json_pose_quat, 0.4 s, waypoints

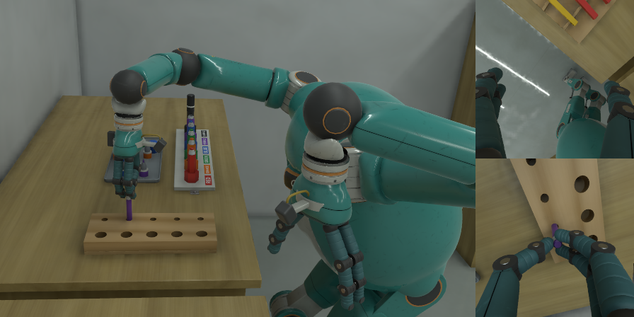R 531 44 104, 2 5 -100, 27 96 5, 0, tips 0 -9 145, 12 8 146, -12 8 147. L 239 498 215, 0 0 -100, 57 -82 0, 126, tips 0 75 145, 12 -74 147, -12 -74 147. Base. Camera 434 1098 653, -12 -91 -40, -99 11 5
{"right": {"position": [0.531, 0.044, 0.104], "rotation": [0.006, 0.138, 0.990, 0.026], "gripper": 0.000, "thumb": [0.000, -0.009, 0.145], "index": [0.012, 0.008, 0.146], "middle": [-0.012, 0.008, 0.147]}, "left": {"position": [0.239, 0.498, 0.215], "rotation": [0.000, -0.955, -0.297, 0.000], "gripper": 0.126, "thumb": [0.000, 0.075, 0.145], "index": [0.012, -0.074, 0.147], "middle": [-0.012, -0.074, 0.147]}, "base": [0.000, 0.000, 0.000]}

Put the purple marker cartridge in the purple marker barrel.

{"right": {"position": [0.527, 0.027, 0.156], "rotation": [0.007, 0.143, 0.989, 0.027], "thumb": [0.000, -0.005, 0.143], "index": [0.012, 0.005, 0.145], "middle": [-0.012, 0.004, 0.145]}}
